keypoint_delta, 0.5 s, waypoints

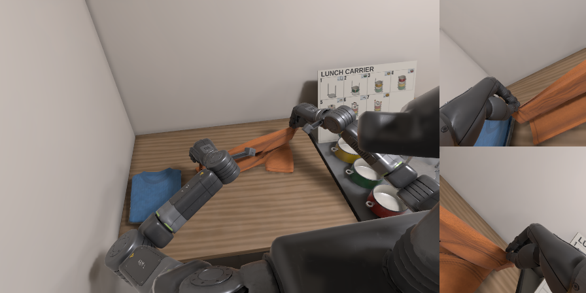R 264 641 778, -18 92 36, -41 -40 82, 0, tips 15 40 125, 22 50 126, 3 48 125, -12 47 122, -27 49 110. L -76 641 608, -18 91 37, 41 41 -82, 0, tips 14 -45 124, 22 -49 125, 7 -53 127, -12 -46 122, -28 -49 109. Base. Camera 764, -3 69 72, 100 4 0

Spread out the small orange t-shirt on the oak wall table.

R518532466493495511493493510t507544473i496474486m503487493r500500500l500500500 L518532465492495513493493511t508460474i495525486m498515492r500500500l500500500 B500500500
